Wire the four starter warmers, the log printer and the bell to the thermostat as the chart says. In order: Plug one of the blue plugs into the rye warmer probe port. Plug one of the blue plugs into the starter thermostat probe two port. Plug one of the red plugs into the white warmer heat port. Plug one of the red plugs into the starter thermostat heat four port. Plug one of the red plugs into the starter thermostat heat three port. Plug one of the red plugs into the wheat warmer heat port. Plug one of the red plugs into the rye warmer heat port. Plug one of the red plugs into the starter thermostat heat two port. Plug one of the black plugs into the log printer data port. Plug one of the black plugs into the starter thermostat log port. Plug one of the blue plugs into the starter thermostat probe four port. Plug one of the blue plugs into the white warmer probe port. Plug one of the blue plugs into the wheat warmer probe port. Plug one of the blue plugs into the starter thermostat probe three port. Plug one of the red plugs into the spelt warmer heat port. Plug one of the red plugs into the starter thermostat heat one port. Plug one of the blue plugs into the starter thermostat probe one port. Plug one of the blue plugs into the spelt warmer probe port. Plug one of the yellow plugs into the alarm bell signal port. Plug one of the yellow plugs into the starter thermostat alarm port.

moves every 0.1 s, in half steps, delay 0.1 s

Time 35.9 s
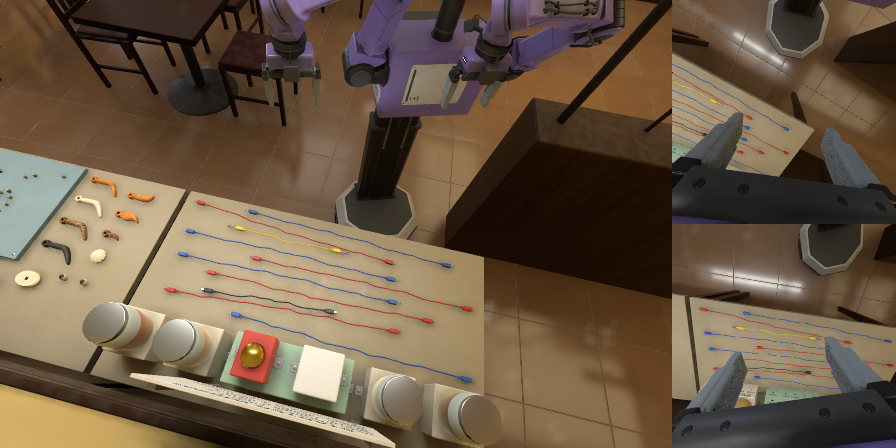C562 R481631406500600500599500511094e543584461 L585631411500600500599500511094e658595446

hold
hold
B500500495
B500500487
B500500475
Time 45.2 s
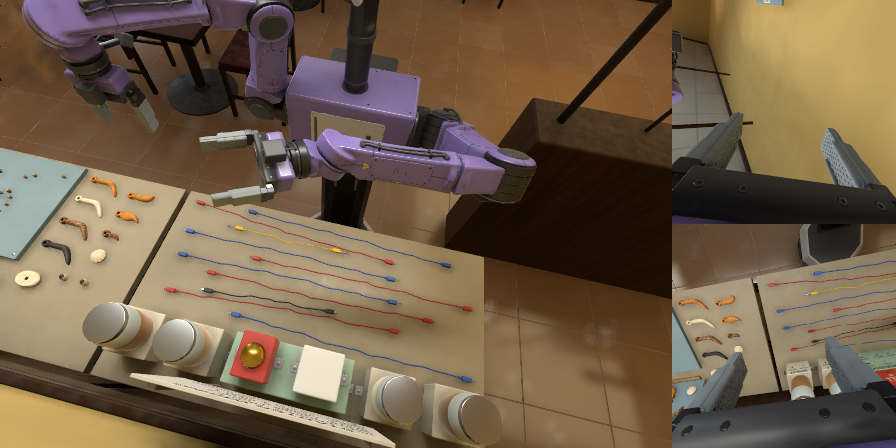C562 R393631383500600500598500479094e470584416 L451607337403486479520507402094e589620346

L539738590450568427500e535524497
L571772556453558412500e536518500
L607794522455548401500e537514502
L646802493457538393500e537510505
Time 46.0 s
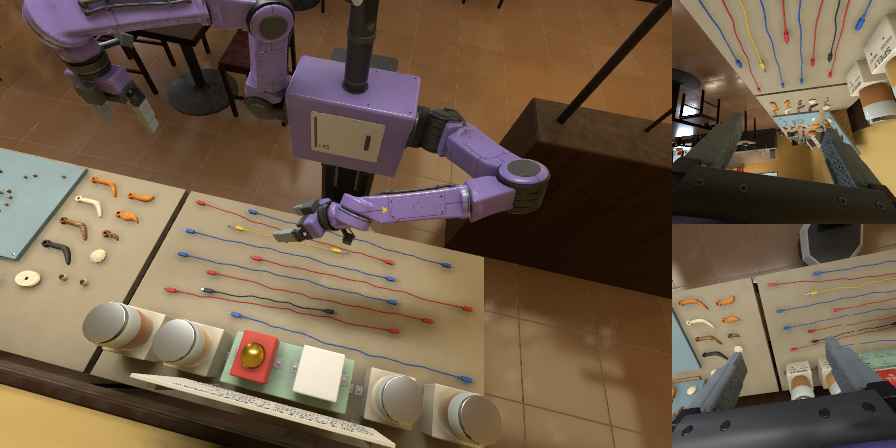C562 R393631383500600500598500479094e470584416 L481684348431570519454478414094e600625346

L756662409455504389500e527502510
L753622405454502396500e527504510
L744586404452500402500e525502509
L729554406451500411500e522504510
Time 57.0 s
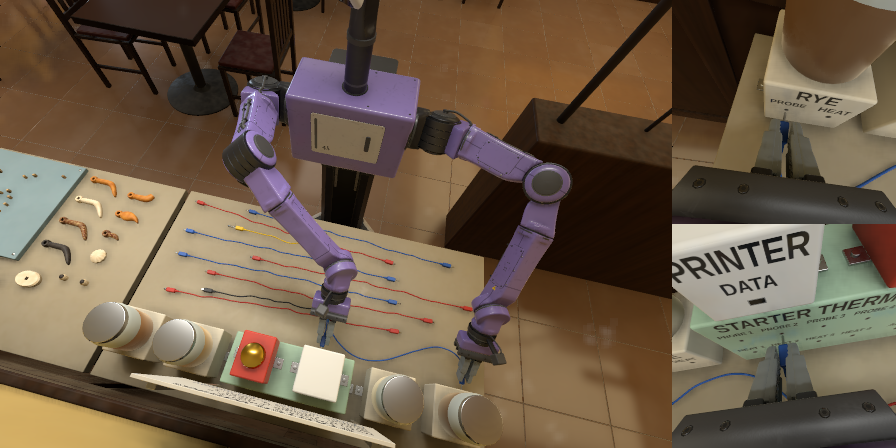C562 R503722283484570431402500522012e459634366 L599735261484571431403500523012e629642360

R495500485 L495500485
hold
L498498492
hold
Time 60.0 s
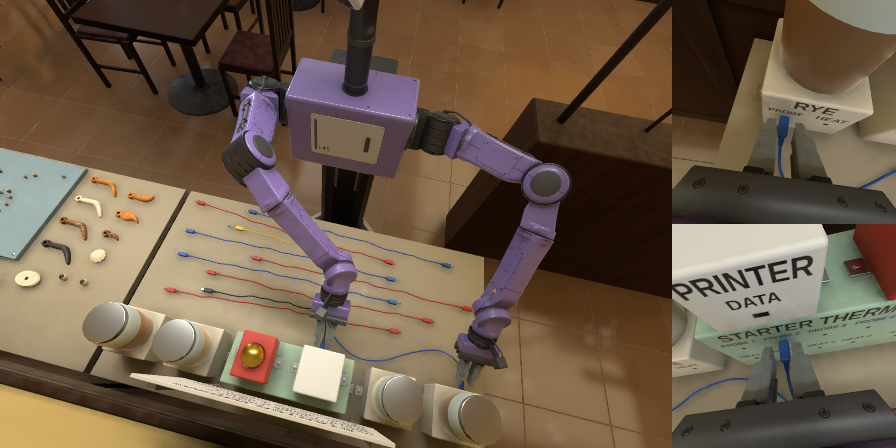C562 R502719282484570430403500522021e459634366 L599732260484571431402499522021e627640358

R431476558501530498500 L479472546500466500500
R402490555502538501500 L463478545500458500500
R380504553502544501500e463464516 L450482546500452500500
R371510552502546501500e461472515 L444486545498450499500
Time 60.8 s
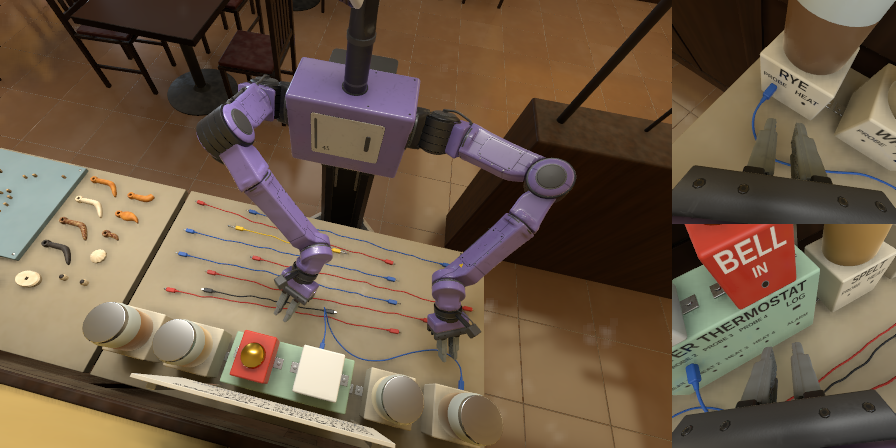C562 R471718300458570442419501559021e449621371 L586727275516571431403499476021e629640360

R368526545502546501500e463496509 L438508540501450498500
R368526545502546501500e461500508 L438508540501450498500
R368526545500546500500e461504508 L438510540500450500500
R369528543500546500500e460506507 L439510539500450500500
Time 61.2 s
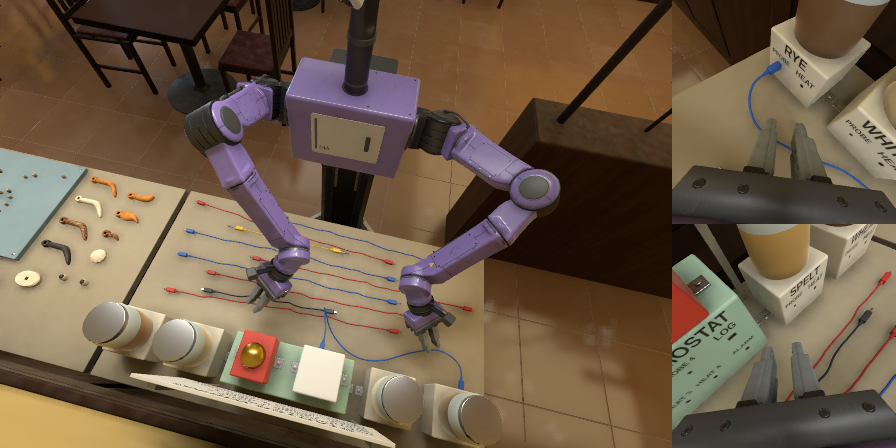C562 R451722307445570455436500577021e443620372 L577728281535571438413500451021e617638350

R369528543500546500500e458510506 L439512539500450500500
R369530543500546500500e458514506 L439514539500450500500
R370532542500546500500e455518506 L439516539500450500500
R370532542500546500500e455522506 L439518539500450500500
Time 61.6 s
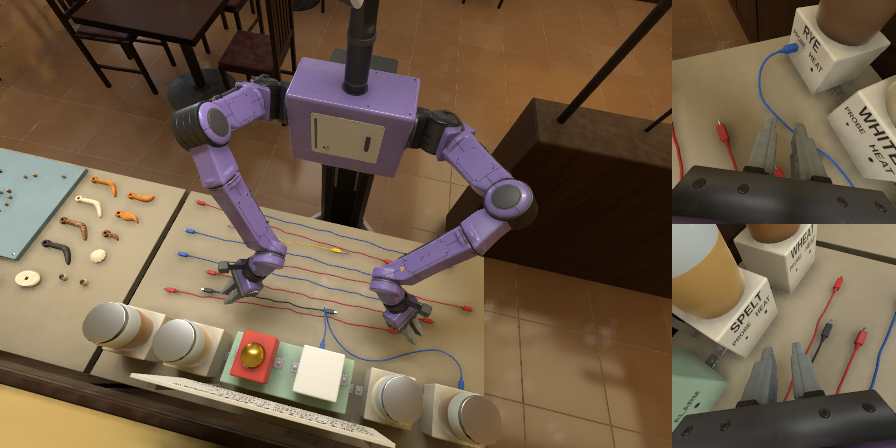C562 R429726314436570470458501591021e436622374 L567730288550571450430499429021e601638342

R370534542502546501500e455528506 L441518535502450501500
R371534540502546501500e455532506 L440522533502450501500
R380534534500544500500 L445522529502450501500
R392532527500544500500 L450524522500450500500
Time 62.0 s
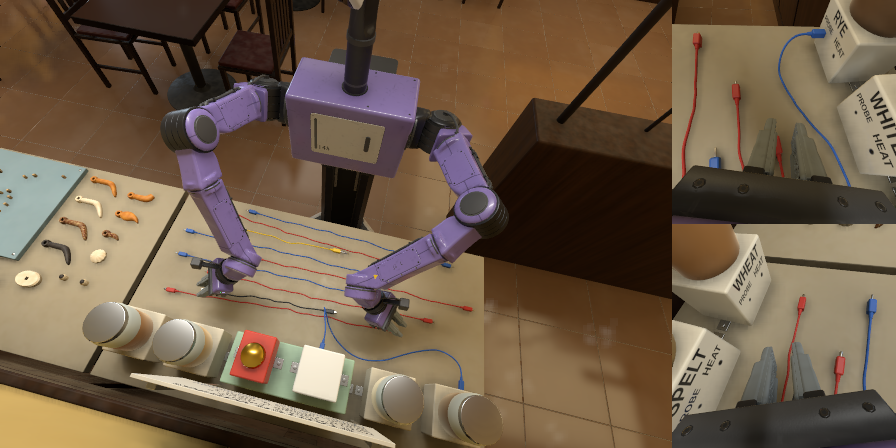C562 R409732320430570487482500598021e429626375 L557733293562571466453500412021e585641338

R408528516500544500500 L459522516500450500500
R426524511500544500500 L466520509500452500500
R447518504500538500500 L477516502500458500500
R466512501500530500500 L486512500500468500500
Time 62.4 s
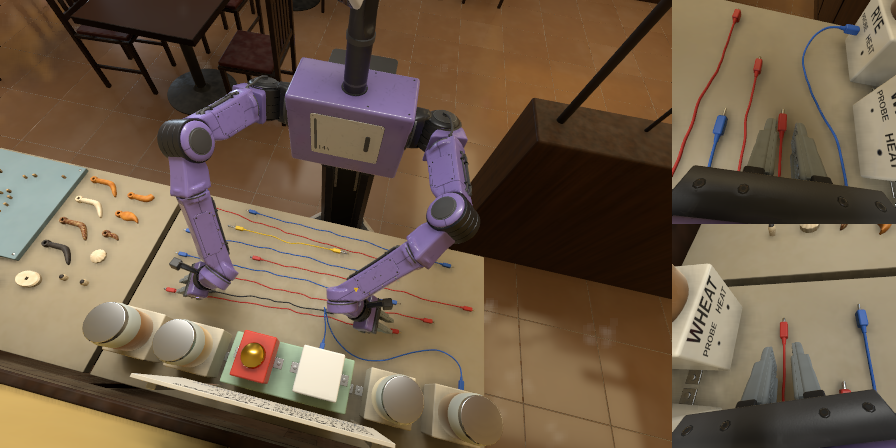C562 R394736323429571505507500600021e424632374 L551736296569571485479500402021e571645338

R482506498 L492506497500480500500
R493502500500508500500
hold
hold
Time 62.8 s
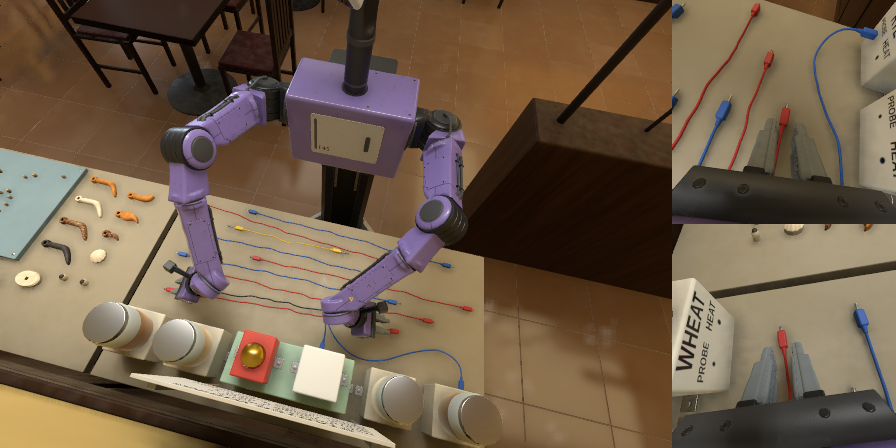C562 R390738323430571512517500599021e424637373 L549738296571570493490500400021e566649338

R500500500
hold
R488504500 L510506499500504500500e516504498
R471512500 L527514496502510501500e531504496
R456524502 L541526496502512501500e538512494
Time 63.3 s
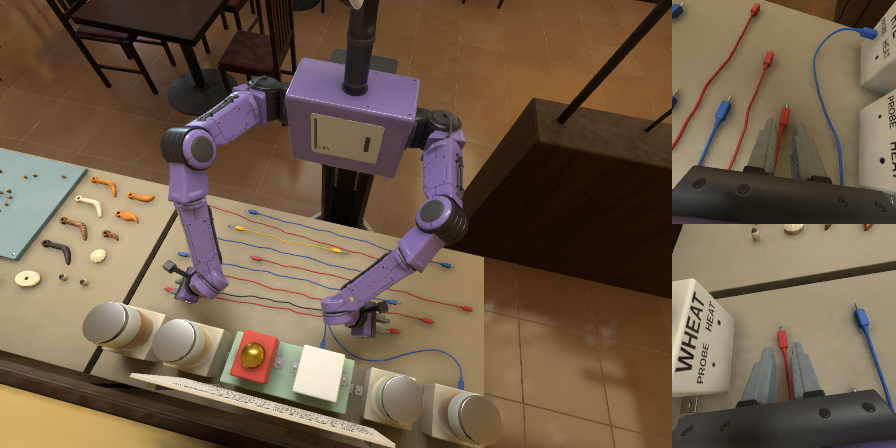C562 R390738323430571512517500598021e424637373 L550738295571570492489500401021e566649338

R455536504 L544536495502512501500
R463538502 L535540494
R476534504e488532500 L524536496
R486524503 L514524497
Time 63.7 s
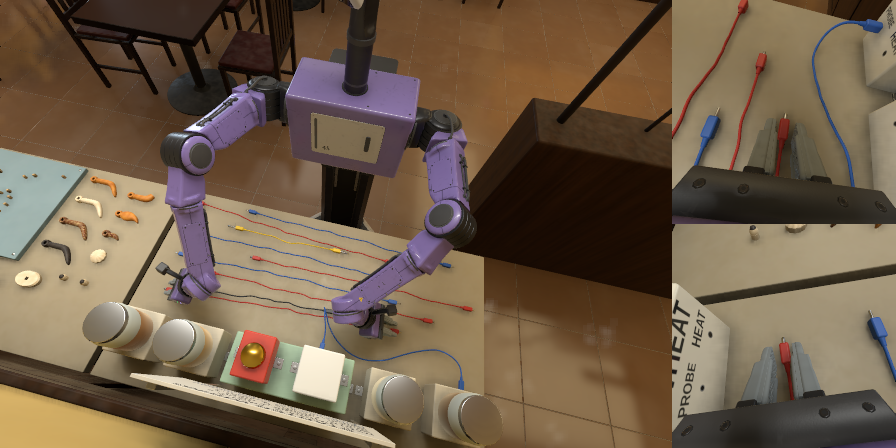C562 R383743323430571512517500598021e422642373 L556743295570571489483501401021e572651337

hold
hold
hold
R500500500500500500479 L500500500500500500479
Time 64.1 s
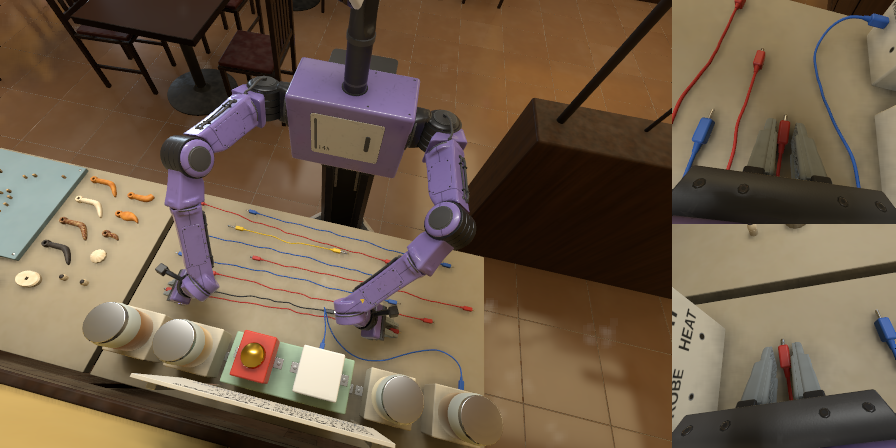C562 R382746323430571512517500598021e421644373 L557746294570571489483501401021e572653337

hold
hold
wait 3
R508486498 L492486502
R518472495500498500500 L486474503500502500500
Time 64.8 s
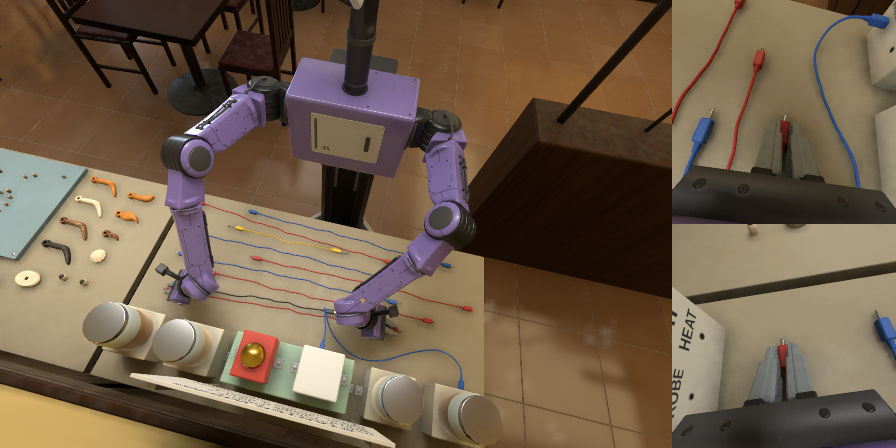C562 R382746323430571512517500598012e421644373 L557746294570571489483501401012e572653337

R537458491500488500500 L482468502500512500500
R555454488502478501500 L483470501500524500500
R581454482500466500500e519444503 L483474496500536500500e519474500
R600460475500460500500e528446501 L482478491500544500500
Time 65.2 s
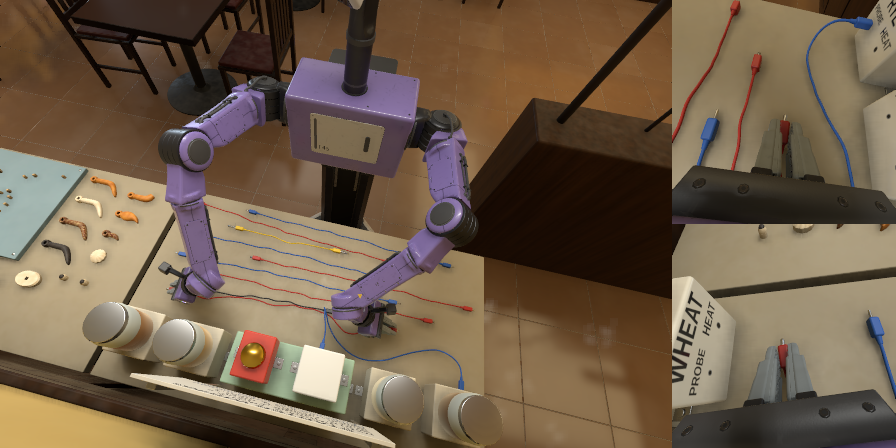C562 R388740322430571507510500599012e422639374 L554741295569571483476501403012e572649337

R615468470500454500500e533454498 L482480484500548500500
R619474468500452500500e539460495 L483484479498550499500
R621480469500452500500e540468493 L482486476498552499500
R621484472500452500500e540472493 L482488476500552500500
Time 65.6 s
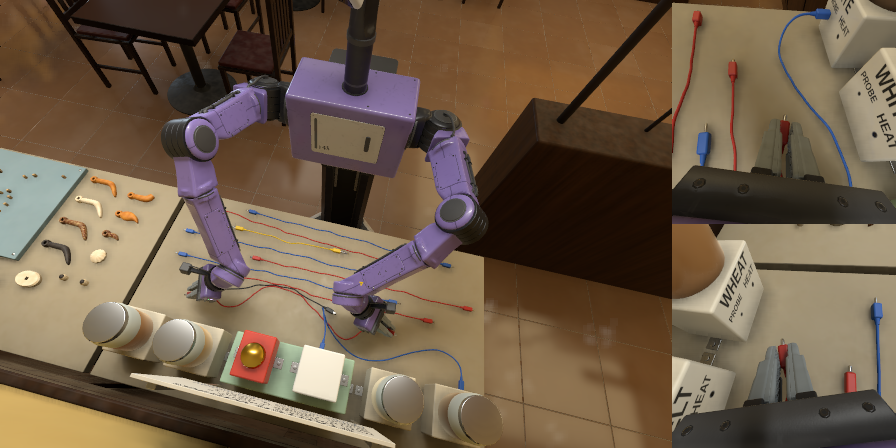C562 R405734317430570489485500599012e427631373 L552738292562571466451501413012e576646337

R623488473500452500500e540478493 L482488476500552500500
R623490473500452500500e540482493 L483490475500552500500
R621492472500452500500e539488492 L484490473499552502500
R621494472500452500500e540492490 L484492473499552502500
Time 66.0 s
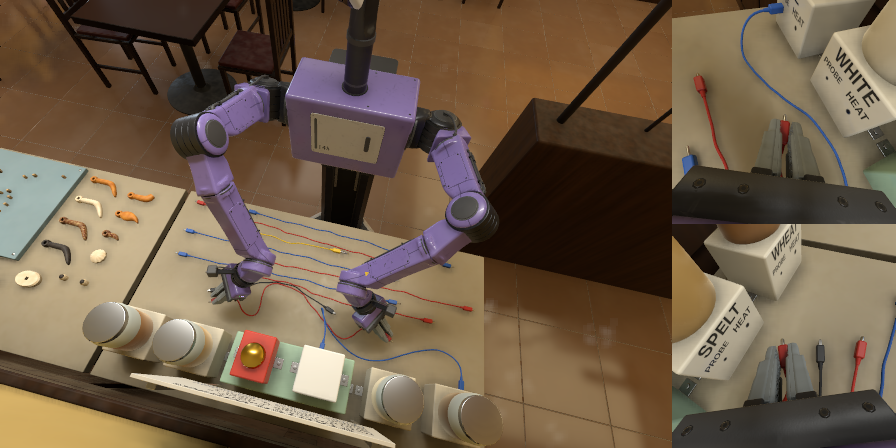C562 R425732313435570471459500591012e434627372 L549736288550571450428501430012e581644338

R621498472500452500500e538496489 L486492474500552500500
R622500470500452500500e538500489 L486494474500552500500
R621504469501452498500e535506490 L487494472500552500500
R618504465500452500500e534510489 L486494470500552500500
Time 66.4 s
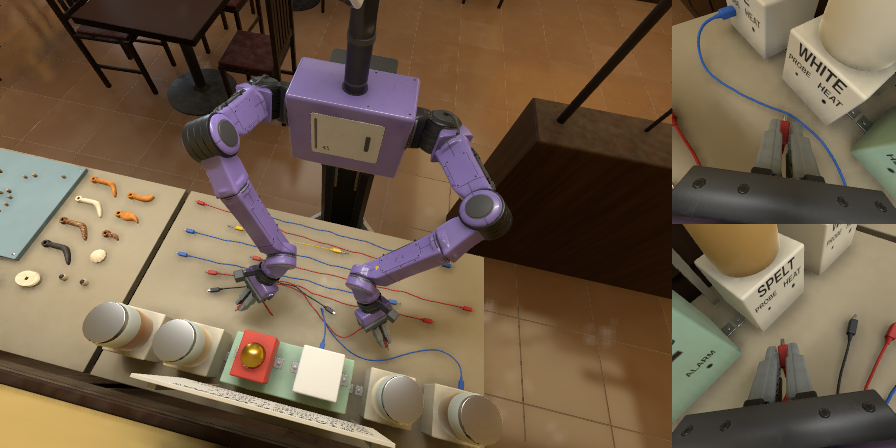C562 R447732307446570454434499575012e442626370 L546735283531571436410501457012e590642339

R616508461499452497500e532516488 L486498470500552500500
R612510456498450499500e528520487 L488500468499552502500
R603512448498450499500e523526486 L491504470499552502500
R588512443500450500500e515528488 L494506472499552502500
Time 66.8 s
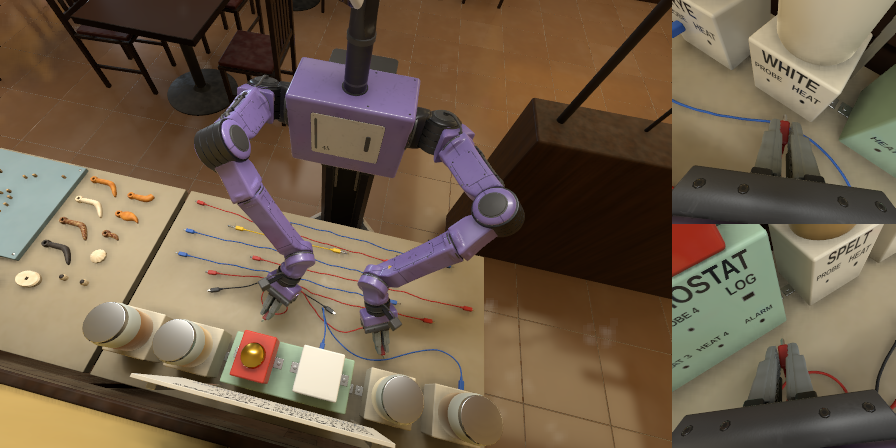C562 R463733301459571442418500558012e446628368 L544735279514571431402501481012e595642340

R567512441500452500500e501526491 L498506475500552500500
R547512447500452500500 L499506480500552500500
R527510458498458499500 L501504484500544500500
R513506470498466499500 L502502489500536500500
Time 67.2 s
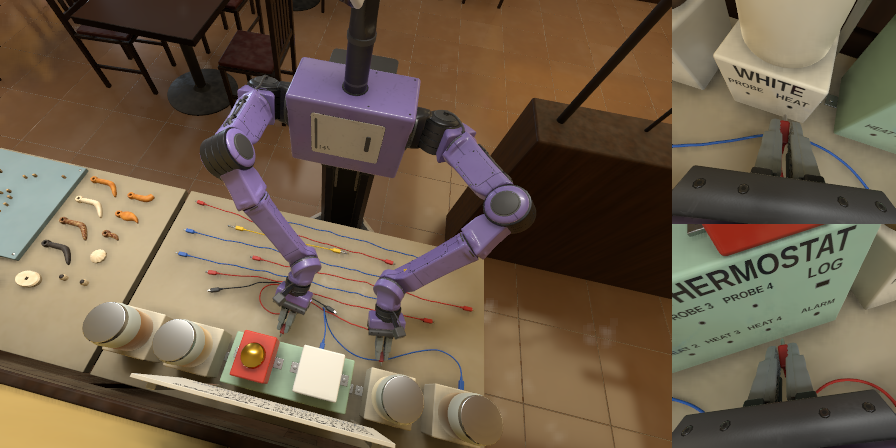C562 R475735292475571434406499534012e448633367 L544736275494571430400500510012e603642342

R504504483 L503502495500522500500
L501500498
R499500497500496500500
hold
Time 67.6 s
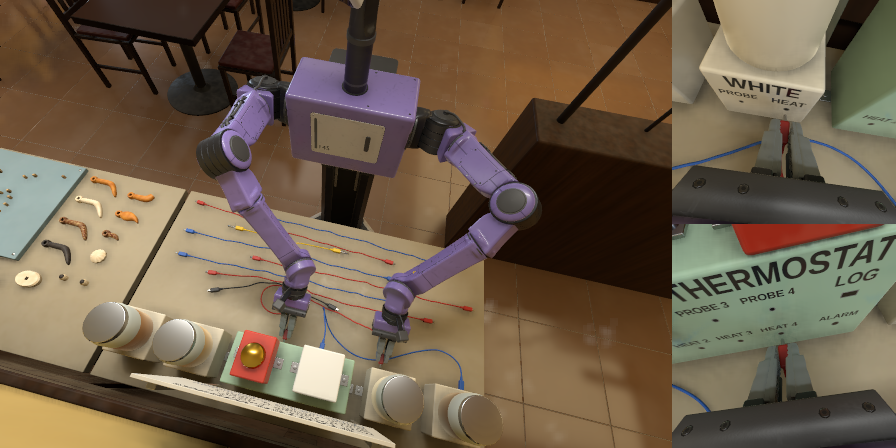C562 R476736289484570431403500523012e445634366 L544736274485571431403500522012e606642344

hold
hold
R498500496 L499500497
R498502492501500498500 L498500492
R499502487 L496500488
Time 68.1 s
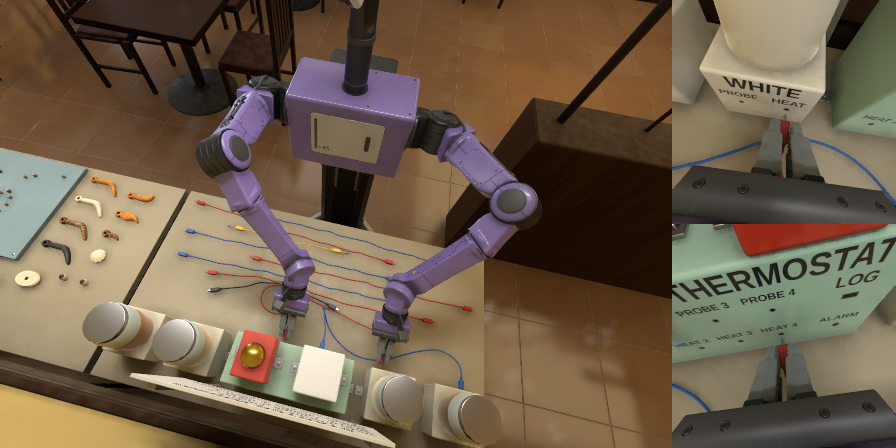C562 R476736289484570431402500522012e445634367 L544736274485571431403500522012e606642344

R497502486 L495500485
R497500483 L495500485
R495500482 L495500482
R497500483 L497500483499500502500
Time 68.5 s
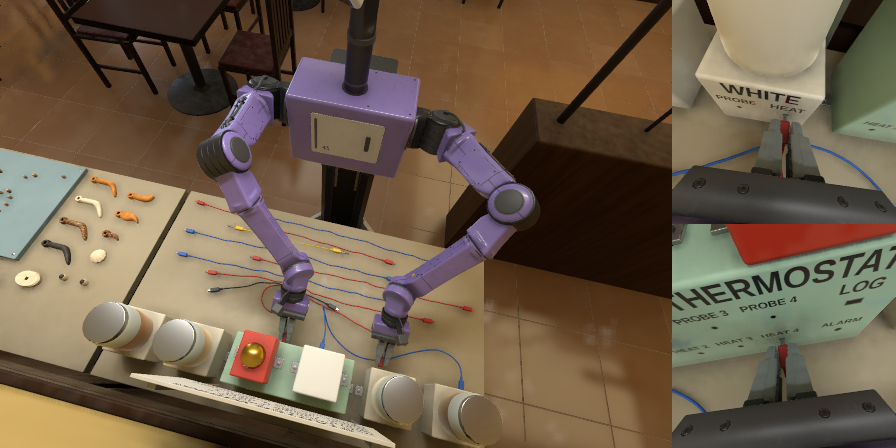C562 R475736287485571431402500522012e446634366 L543736272485571431402500522012e605642343

hold
hold
hold
hold
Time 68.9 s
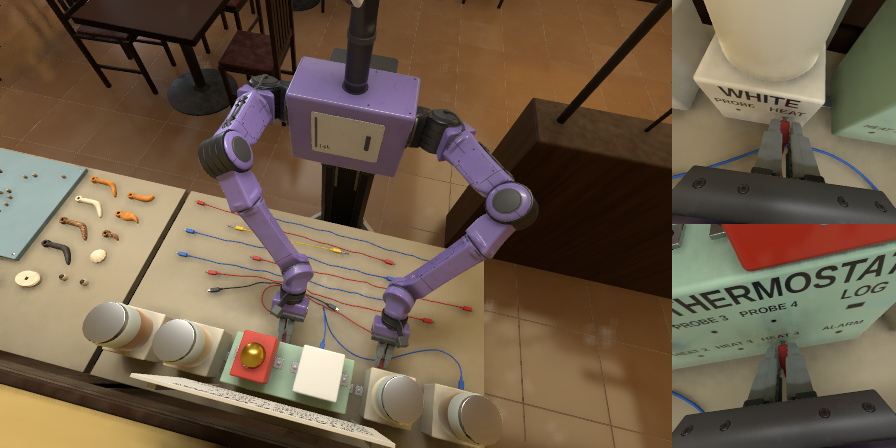C562 R475736287485572432403500522012e446635366 L543736271484571431402500522012e604642343

R495502485494500501500 L497500486496500499500
R496502481492500502500 L498502482494500501500
R493504474 L495502475492500502500
R493504471492500502500 L494504472
R493502471 L494502472
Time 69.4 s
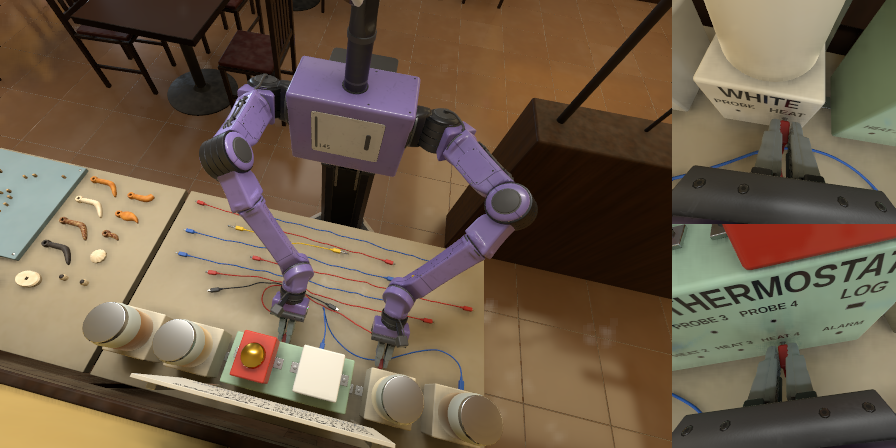C562 R475736286484570430403500522012e446636366 L543736270484570430402500522012e604642343

hold
R496500488500500500500 L498502489500500500500
R499500494503500499500e494498501 L499500494503500499500
R498500499 L500500500
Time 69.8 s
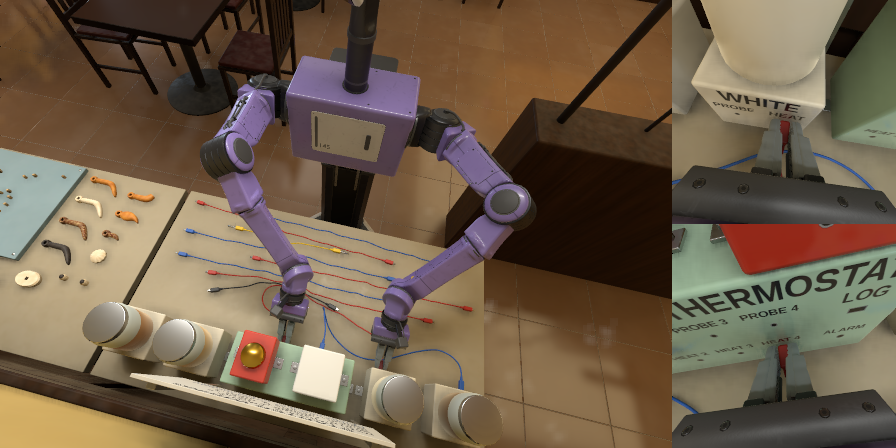C562 R475736285485570430402501522012e446636366 L543736269484570430403500522012e603643342

R501500503503500499500 L501500503
L499500504500500500500
hold
hold
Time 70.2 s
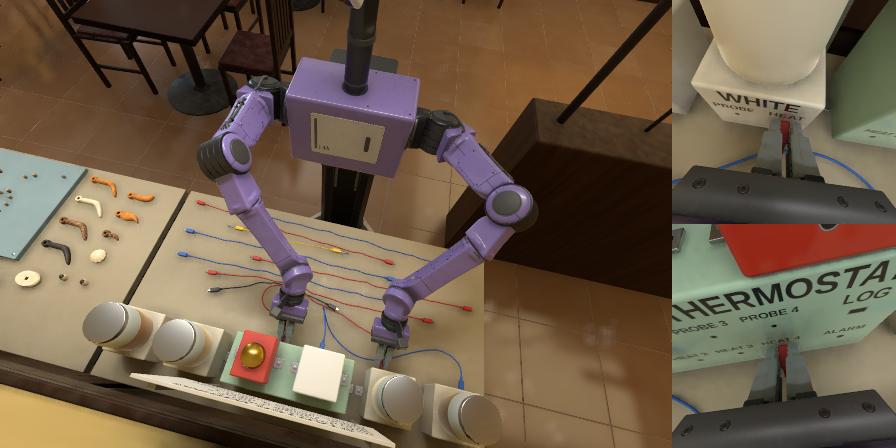C562 R475736285485571431402501522012e445635366 L543736269484570431402500522012e604642342

hold
R499500502500500500510 L499500504501500498510
R498500503500500500509 L499500504501500498509
hold
R499498502 L500498500500500500500
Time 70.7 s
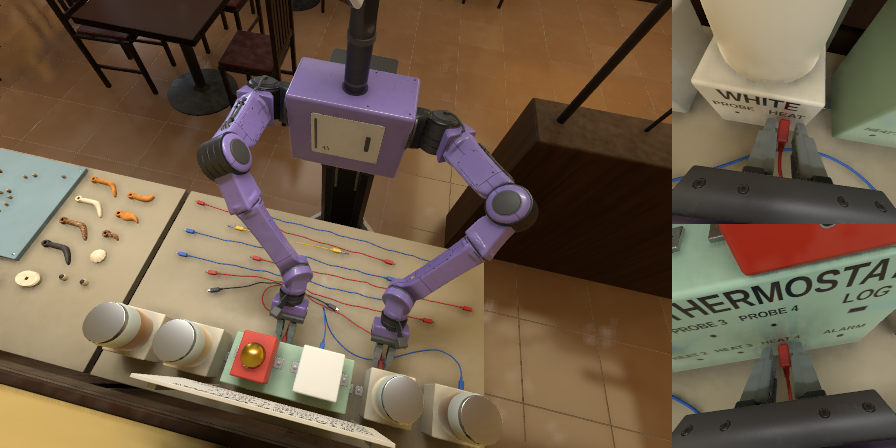C562 R475736286485571431402501522021e445635366 L543736270484571431402500522021e603642343

R502490508 L502490508
R506474523 L506474523
R505462539500506500500 L509464537500494500500e530480517
R499458552500516500500 L511460541500484500500
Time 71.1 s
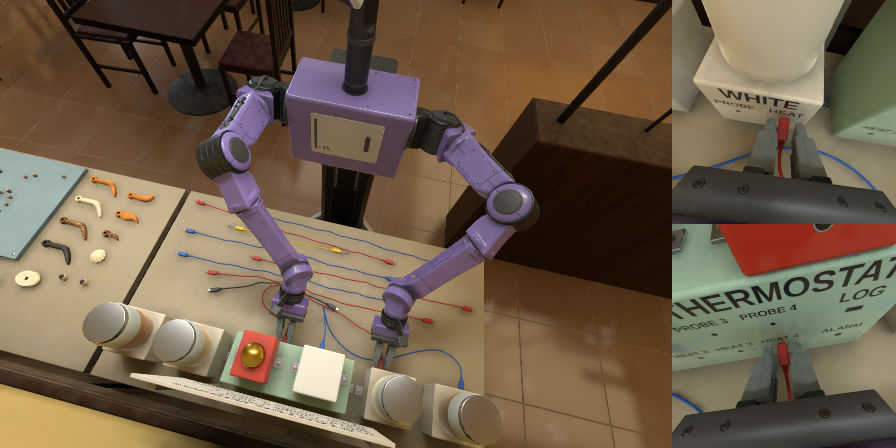C562 R475734287485571431402500522021e445632367 L543734272484571431402500522021e606639344

R484464557500528500500 L513468542500470500500
R467472562500538500500 L520474539500460500500
R450482565502546501500e503468514 L526480541500454500500
R439490568502550501500 L533486541500450500500
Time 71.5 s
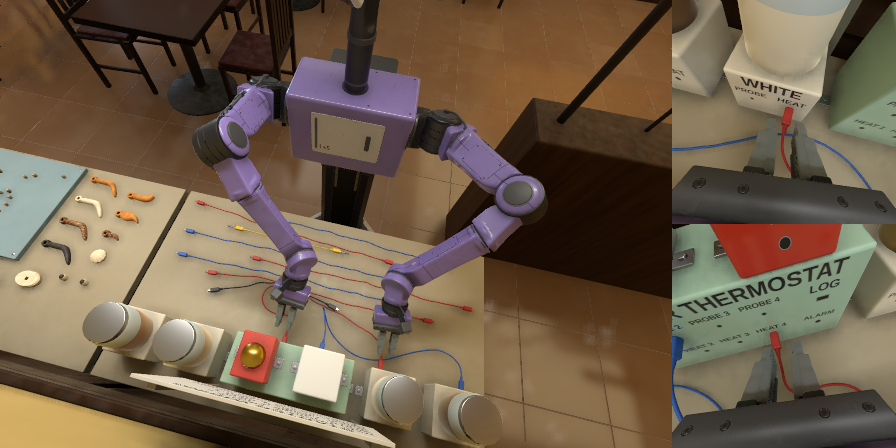C562 R473729295477571433406501533021e445627369 L545730278493571430400500510021e607637345

R433496569502550501500 L538490544500450500500
R432498568500550500500 L542494542500448500500
R430502567500550500500e500484507 L545498541500448500500e484496495
R430506564502550501500e499490504 L544502538500448500500e483500493
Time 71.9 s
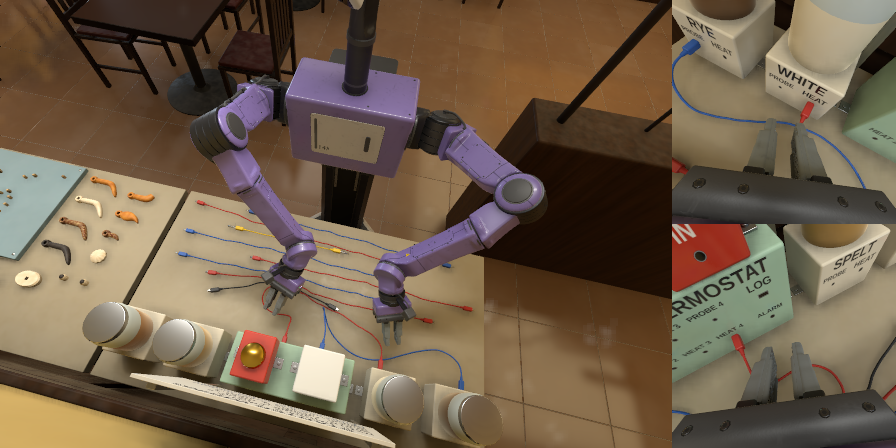C562 R462727307458571443420501560021e445621371 L552727285514571431402499479021e605635345

R430510564502550501500e498494503 L544506538501448498500e481502492
R430512564502550501500e501494503 L545508537501450498500
R428512563500550500500e498496503 L545508537501448498500
R428512563500550500500e494498501 L545510537500448500500
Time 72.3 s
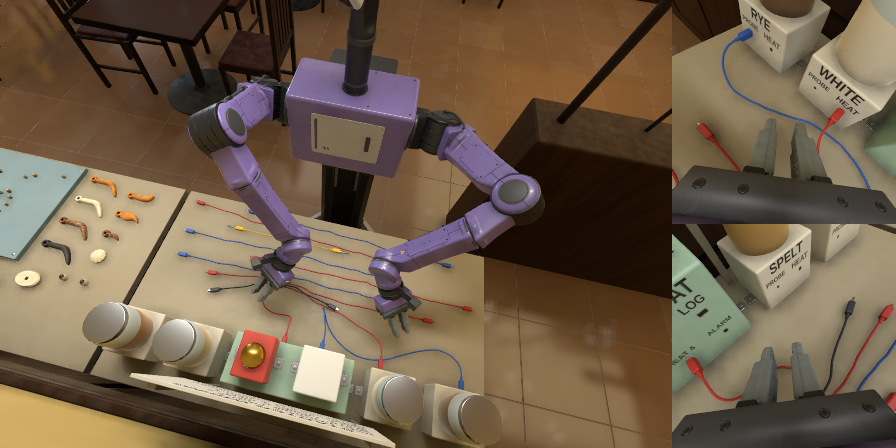C562 R452729316446571455436501577021e445621372 L558728291531571436410499456021e604636344

R428514563502550501500e490502501 L545512537500448500500
R428516563502550501500e488504500 L545514537501448498500
R426520562502550501500e486508500 L546516535501450498500
R426520559500550500500e481510500 L545518534501450498500
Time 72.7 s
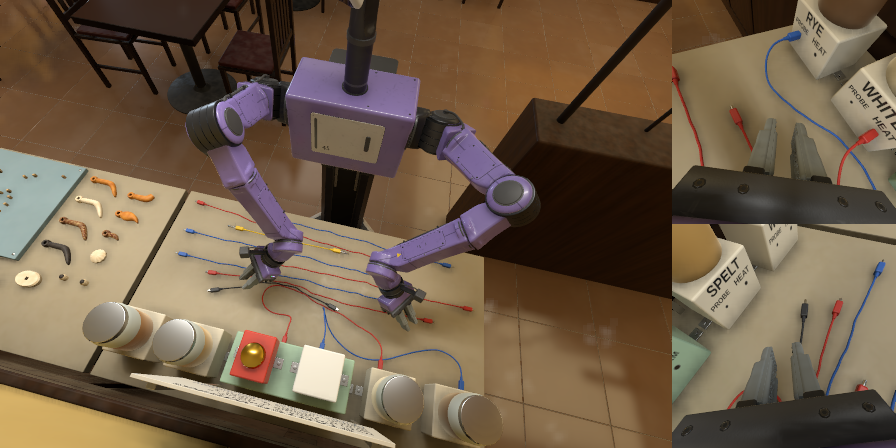C562 R439731328435571474463500593021e443620372 L567730297549571449429500430021e600636343

R426522552500550500500e478516497 L543522533500450500500
R428522544500550500500 L538524530500448500500
R433522533502550501500 L531526525500448500500
R439520520502550501500 L522526517501448498500
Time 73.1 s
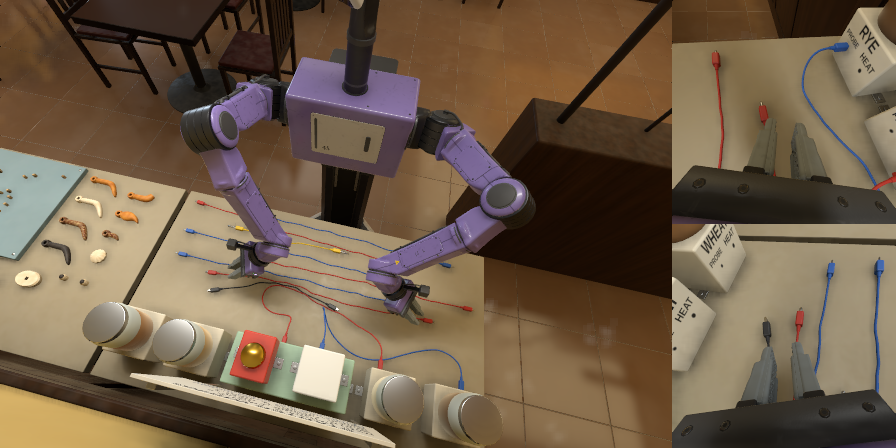C562 R429734335430571490486501599021e440622372 L573733302560571463448500415021e598636342

R454518508502544501500 L515524510501454498500
R467512500500538500500 L508520503500462500500
R481508500500526500500 L502512501500472500500e487516494
R489502498 Le495512497
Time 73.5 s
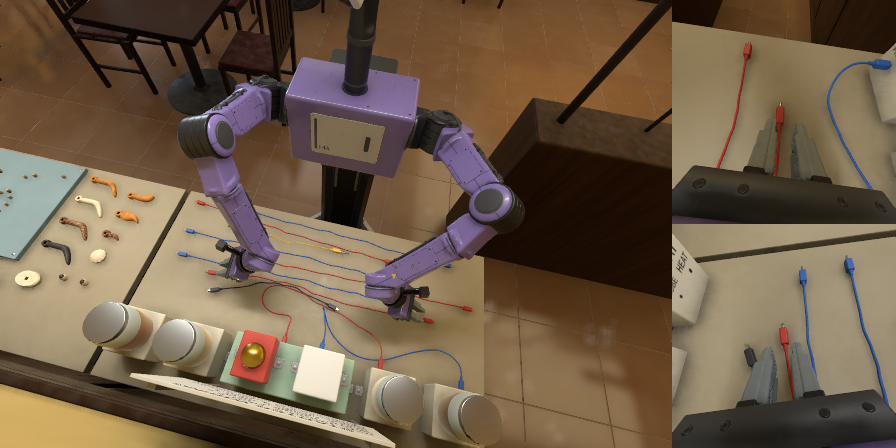C562 R421737338430571509512500599021e438626371 L576737304568571480472500404021e592639340

R497502501500506500500
R500500500 L502500501
hold
hold
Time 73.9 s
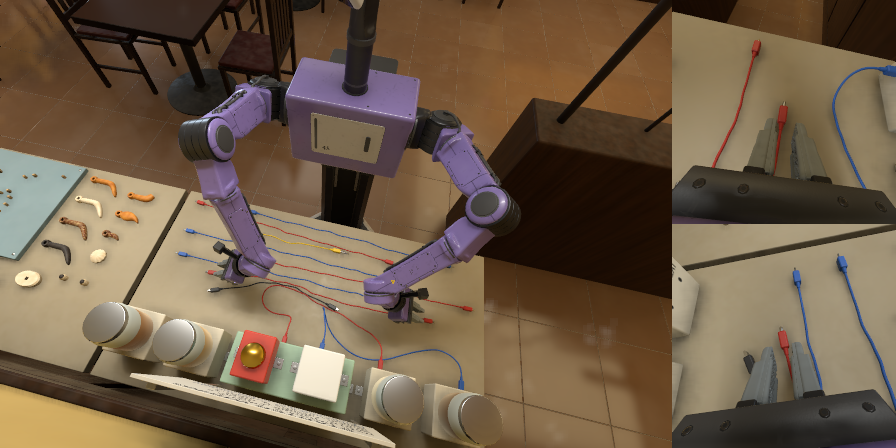C562 R419738337431571513519500598021e438628371 L576738304569571485479500402021e591640339

hold
R481510504500494500500 L518510498
R462520506500488500500e472508506 L537520495500502500500
R454532508500486500500 L548532493
R458538506500488500500 L543538492
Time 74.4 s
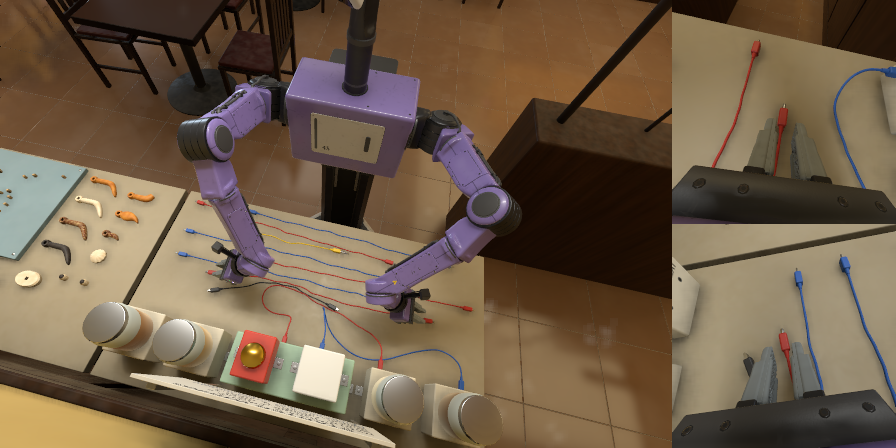C562 R417739338430571512516500599021e436628371 L578739304569571485479500402021e593641340

R471536505 L530536494499502502500
R482530502 L519530496
R490518501 L510518499
L504508501
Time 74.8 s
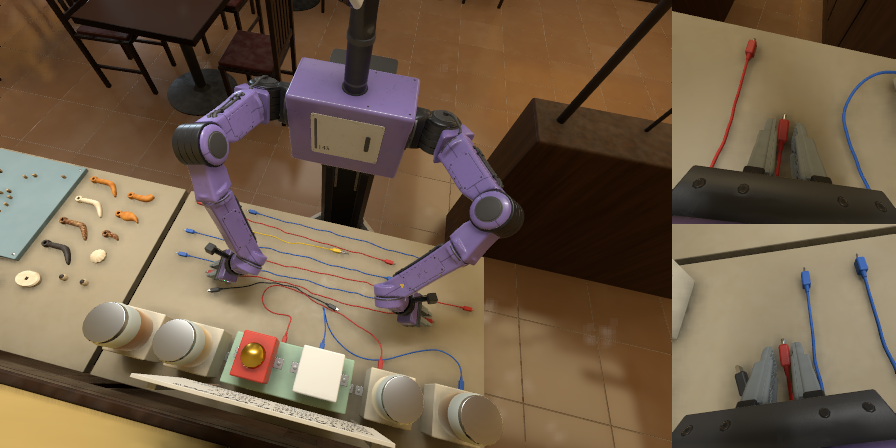C562 R411745338430571508511500599021e433632370 L584745302569571484478500403021e596645340

hold
R500500500500500500479 L500500500500500500479
L500500500
hold
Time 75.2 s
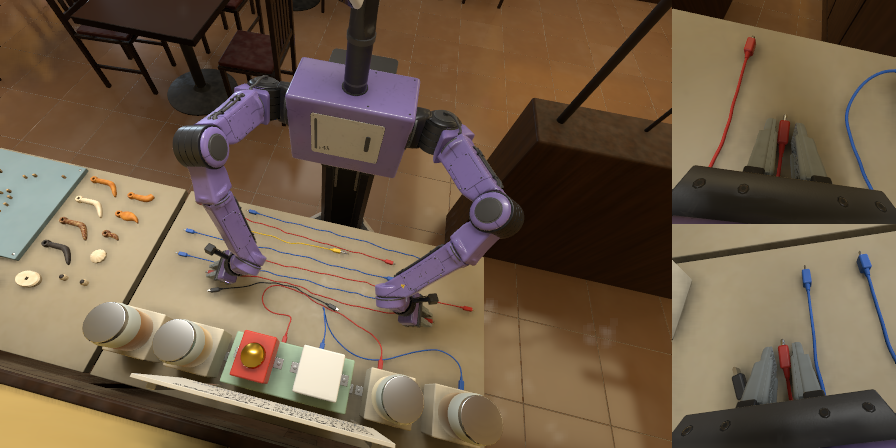C562 R411746339430571508511500599020e433633370 L585746302569571484478500403012e596645340

hold
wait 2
R507486500 L492486502
R514472500500498500500 L483472503500502500500
R517462497500490500500 L462456504500510500500e492474502
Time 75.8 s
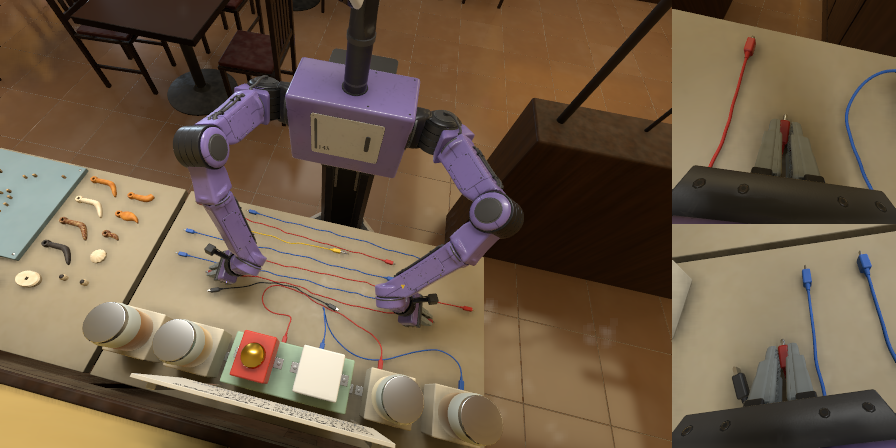C562 R411745339430571508511500599012e433632370 L584746302569571484478500403012e596645340

R509462494500480500500 L442450500500522500500e487472501
R492466483500468500500e482466520 L414448496500534500500e471472500
R475472476500460500500e470472524 L394448490500544500500e459474497
R459480471500456500500e461478527 L379452488501548498500e450476496
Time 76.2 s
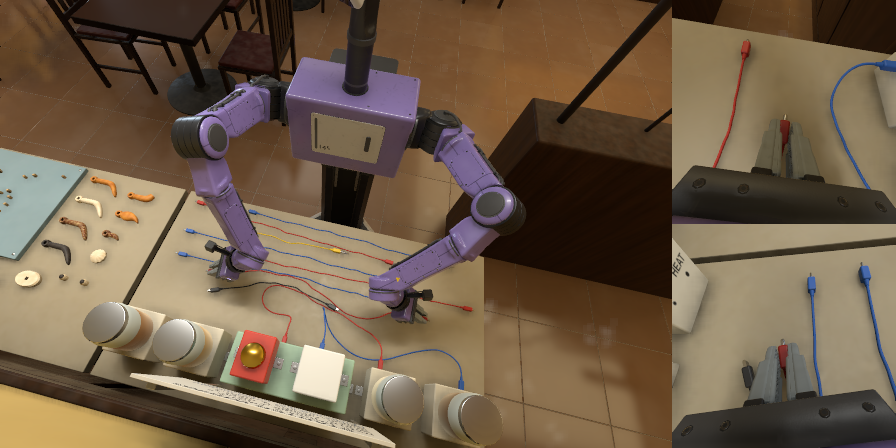C562 R413739337429571502502500600012e433627372 L577738303567571478469500405012e594640340

R452486471500454500500e457480529 L375454487501550498500e448480495
R449490472500454500500e454484530 L374456484498550499500e447484497
R449490472499454502500e452488533 L376458486500550500500e451486499
R449492472499454502500e450490536 L376458486499550502500e453490498
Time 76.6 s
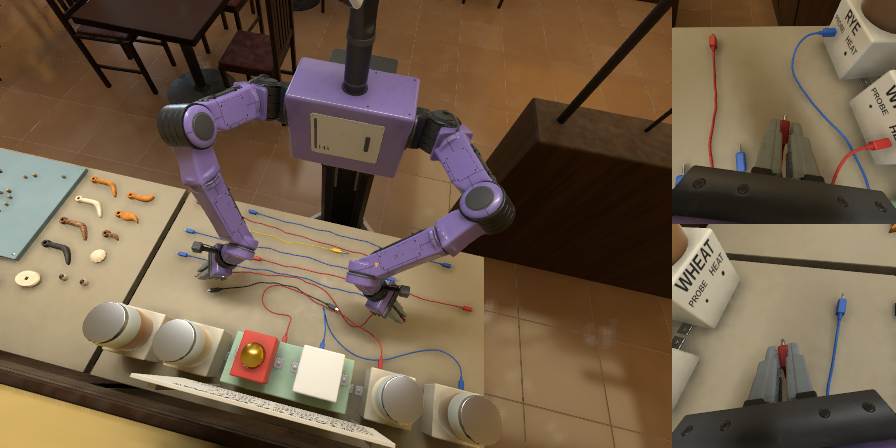C562 R406737333431571485478500598012e427623377 L557731301559571461444501417012e586637339

R448492470498454499500 L373460486500550500500e455494499
R447494472500452500500 L371460485499550502500e457494500
R445494471500452500500 L371464485500550500500e455502499
R445496471500452500500 L372468483499550502500e460506500
